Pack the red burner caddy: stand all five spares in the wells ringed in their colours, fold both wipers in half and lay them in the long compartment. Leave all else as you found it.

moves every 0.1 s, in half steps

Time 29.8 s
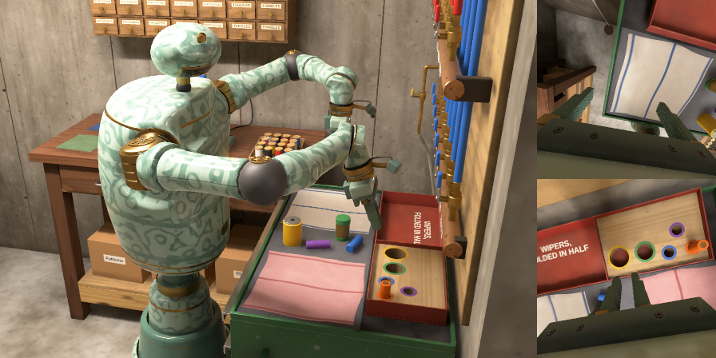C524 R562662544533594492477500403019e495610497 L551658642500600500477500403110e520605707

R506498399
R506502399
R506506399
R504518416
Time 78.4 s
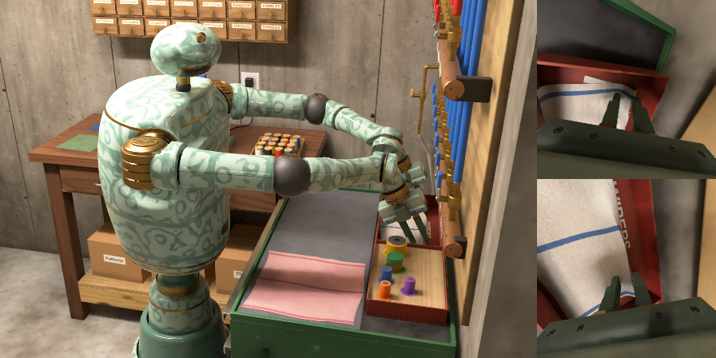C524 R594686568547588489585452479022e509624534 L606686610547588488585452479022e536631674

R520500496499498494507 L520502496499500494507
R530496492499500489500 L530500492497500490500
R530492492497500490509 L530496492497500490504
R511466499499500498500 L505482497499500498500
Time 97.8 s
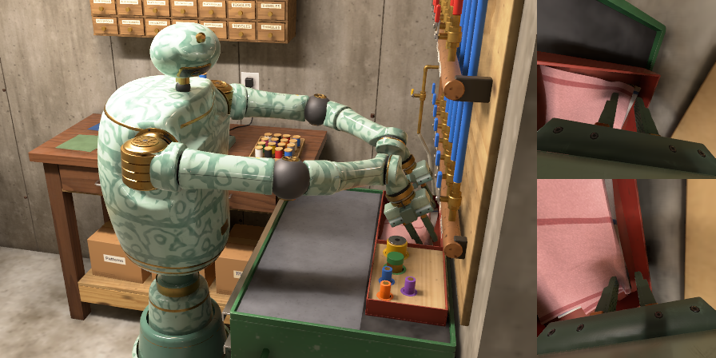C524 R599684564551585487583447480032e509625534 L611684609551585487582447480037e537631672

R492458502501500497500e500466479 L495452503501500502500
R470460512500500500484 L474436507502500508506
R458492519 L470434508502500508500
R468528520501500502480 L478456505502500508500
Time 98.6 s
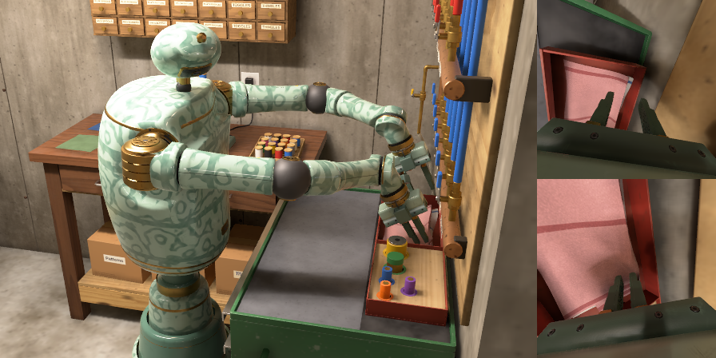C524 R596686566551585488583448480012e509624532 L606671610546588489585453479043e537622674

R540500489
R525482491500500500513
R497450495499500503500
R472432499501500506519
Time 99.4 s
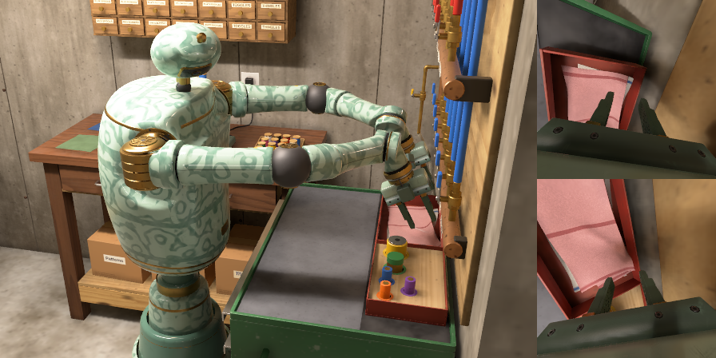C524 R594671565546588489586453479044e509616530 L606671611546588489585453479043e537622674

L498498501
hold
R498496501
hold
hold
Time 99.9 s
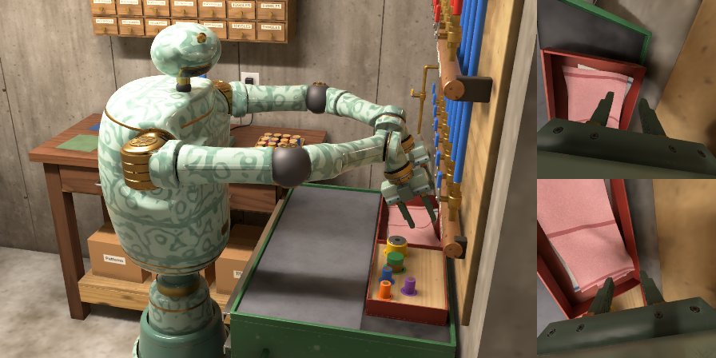C524 R594671565546588489586453479044e509616530 L606671611546588489585453479043e537622674

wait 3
R498498501 L498498501
hold
hold
R492522477502500508470 L500520500500500500471
R486544455505500513468 L501540497500500500468
R491558459504500511500 L502556495
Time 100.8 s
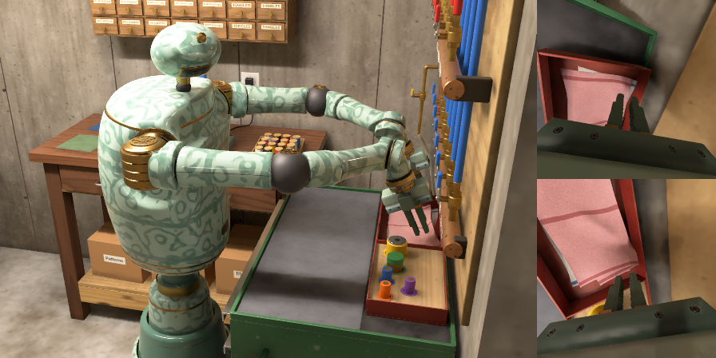C524 R592677560540591491588459478012e509619528 L606676610546588489586453479011e537624674

R500558479 L503556496
R503550496 L501548502
R498538501 L499534503
R484522504 L498518501
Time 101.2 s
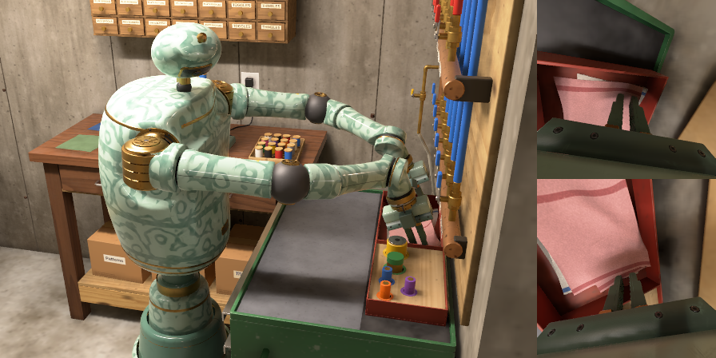C524 R593686559540591491589459478012e509625528 L607686610546588489586453479011e537630673

R472506507
R462504510
R465504510e495488475
R476504506
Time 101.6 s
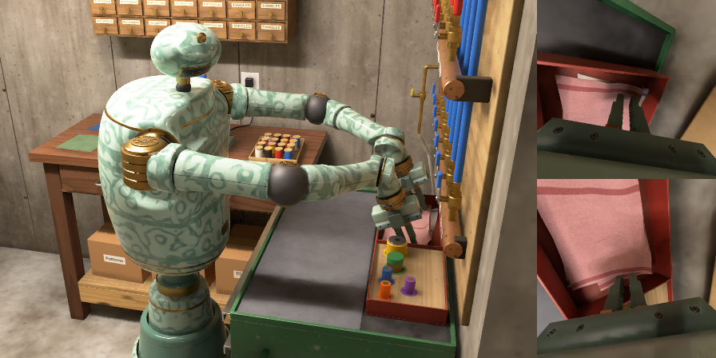C524 R586686560540591491588459478012e507623522 L607686610546588489585452479011e537630673

hold
hold
hold
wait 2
R485504506
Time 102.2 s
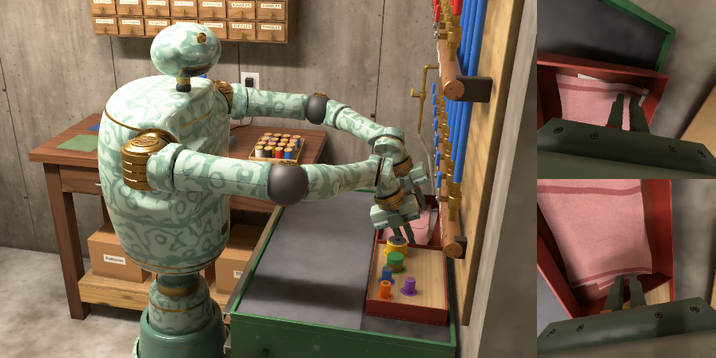C524 R586686560540591491589459478012e507623522 L607686610546588489585452479011e537630673

R473504513
R465504515
R468500516 L499496498
R481478511 L500478500
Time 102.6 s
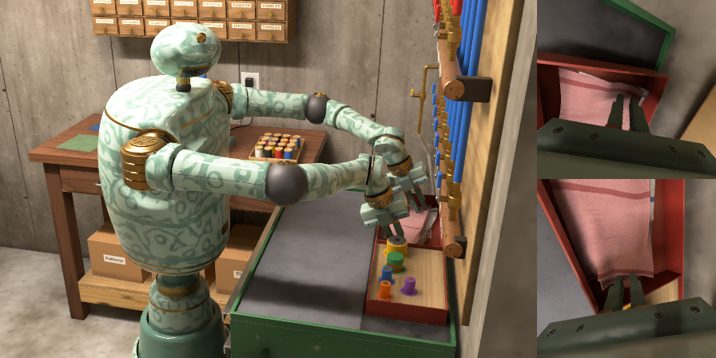C524 R580686563540591491589459478012e507621519 L607685610546588489586453479011e537630673

R497452506501500502519 L497454502500500500519
R516434512500500500500 L481436506501500502500
R529430518499500498532 L465432510501500506527
R532440521498500497500 L464442513501500506500
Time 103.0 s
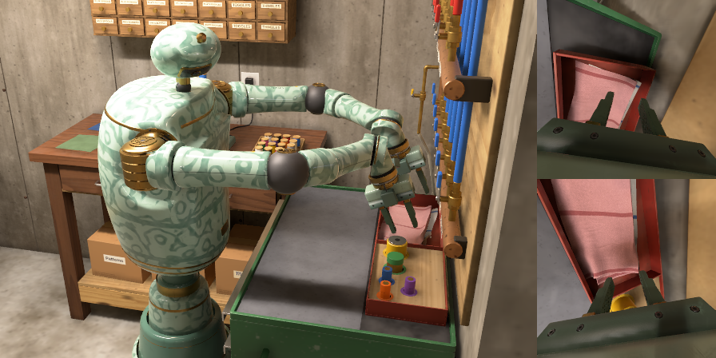C524 R584673566540591491588459478044e507616522 L602673611544589489587455479044e537623676

R529454518498500497500 L470456512501500506500
R517476511 L481476506
R506490503
hold
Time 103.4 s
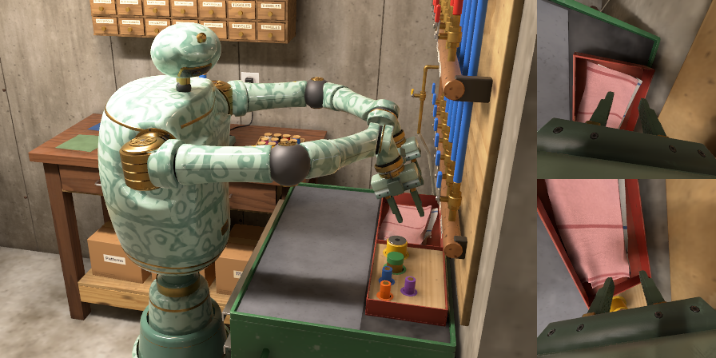C524 R587669568541591490588458479044e508614527 L599669613542590489588457479044e536620679

hold
hold
R469480506501500502516 L469478510502500503517e495494519
R436460513502500508536e486454467 L438458521502500508536
R414446518503500510500 L419446527503500510500
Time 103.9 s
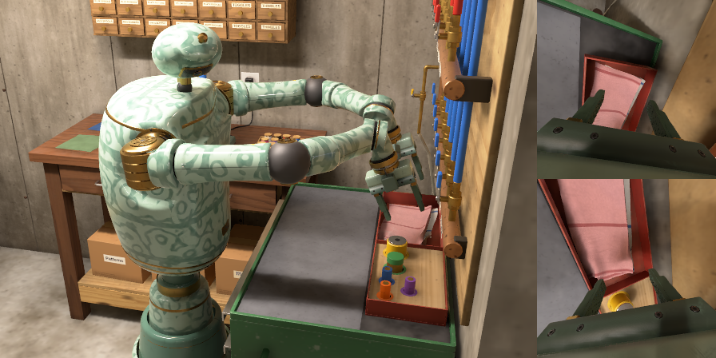C524 R581665569539591491589460479080e507609523 L593665614540591490589459478080e535618682

R408442519502500512519 L412444531504500511520
R408442519503500514500 L412444531505500513500
R412444519503500514511 L415444529503500514510
R425454517501500511500 L428454524503500510500
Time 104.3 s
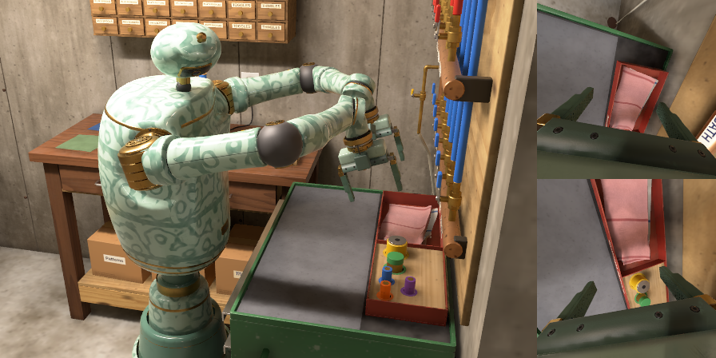C524 R562653572532594492592467478110e503598517 L575653620532594492592467477110e531610691

R442466511502500508500 L444466519502500508500
R469482506 L470482512
L490492503
hold
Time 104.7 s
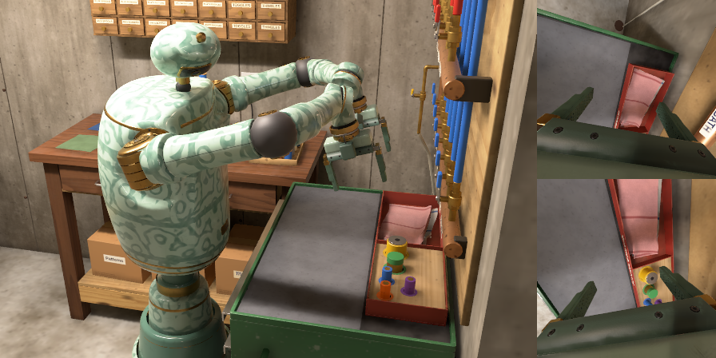C524 R555648573529595493593470478110e501593515 L568648622529595493593470477110e529607694

R498500501
hold
hold
hold
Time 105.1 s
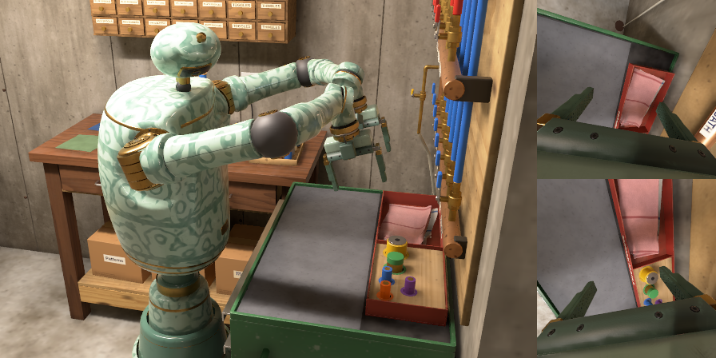C524 R555649574529596493593471478110e501593515 L568648622529596493593470477110e529607694

hold
hold
hold
hold
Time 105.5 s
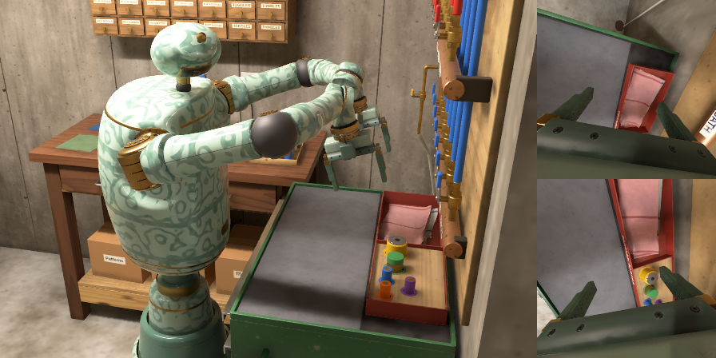C524 R555649574528596493593471478110e501593515 L568648622529596493593470477110e529607694

hold
hold
hold
hold
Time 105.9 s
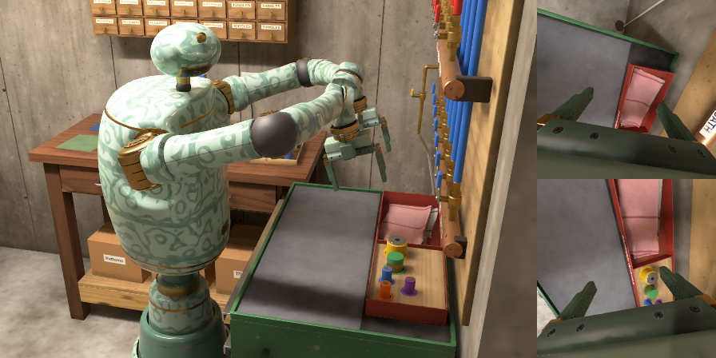C524 R555649574528596493593471478110e501593515 L568648622529596493593471477110e529607694

done
